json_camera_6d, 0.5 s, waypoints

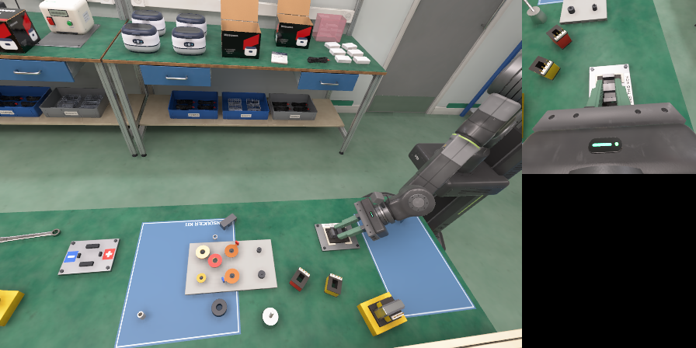R 245 176 751, -80 47 38, -13 -75 65, 21. Base. Camera 687, 10 -66 -74
{"arm": {"position": [0.245, 0.176, 0.751], "rotation": [-0.593, -0.471, -0.653, -0.126, -0.747, 0.653], "gripper": 0.021}, "base": [0.000, 0.000, 0.000]}

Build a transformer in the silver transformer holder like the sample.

{"arm": {"position": [0.245, 0.176, 0.752], "rotation": [-0.595, -0.476, -0.647, -0.117, -0.746, 0.655], "gripper": 0.035}, "base": [0.000, 0.000, 0.000]}
